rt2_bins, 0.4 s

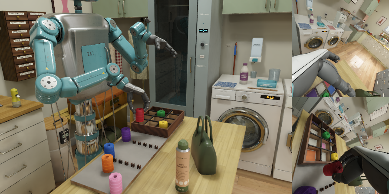R 428 -97 151, 26 -19 -95, 69 72 5, 34, tips 15 22 124, 21 72 125, 4 70 125. L 464 164 394, 67 -59 -45, -48 -81 35, 96, tips 15 12 123, 21 -106 124, 4 -106 125. Base. Camera 922 -1004 551, -43 85 -31, 90 44 -2

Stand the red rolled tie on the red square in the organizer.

0 153 199 129 128 129 154 206 128 131 127 128 125 128 128 126 128 128 128 128 128 128 128 0 128 128 128 128 128 128 128 128 128 128 128 128
